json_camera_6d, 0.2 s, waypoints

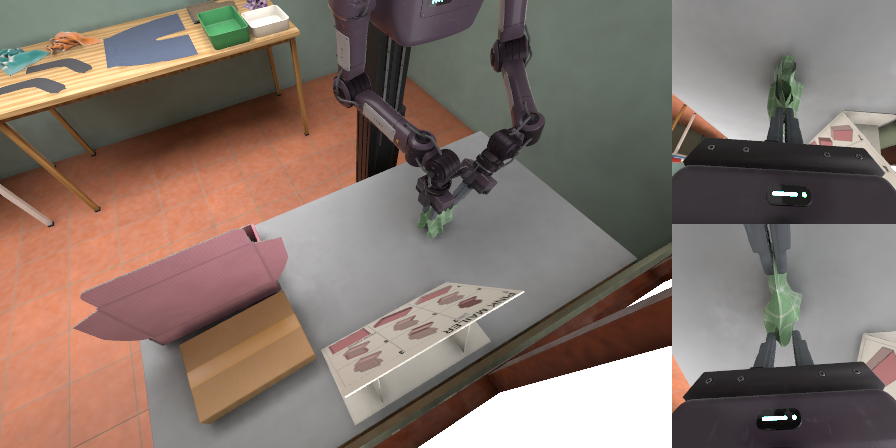R 288 -35 945, 10 53 84, 46 72 -52, 24. L 372 -75 967, -44 69 57, 45 72 -52, 3. Base. Camera 885, -4 -56 -83
{"right": {"position": [0.288, -0.035, 0.945], "rotation": [0.883, -0.439, 0.169, 0.458, 0.724, -0.515], "gripper": 0.024}, "left": {"position": [0.372, -0.075, 0.967], "rotation": [0.773, -0.027, 0.634, 0.454, 0.721, -0.523], "gripper": 0.003}, "base": [0.000, 0.000, 0.000]}

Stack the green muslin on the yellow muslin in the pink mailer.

{"right": {"position": [0.287, -0.034, 0.946], "rotation": [0.873, -0.474, 0.112, 0.458, 0.720, -0.522], "gripper": 0.038}, "left": {"position": [0.373, -0.075, 0.967], "rotation": [0.772, -0.028, 0.635, 0.455, 0.722, -0.522], "gripper": 0.001}, "base": [0.000, 0.000, 0.000]}
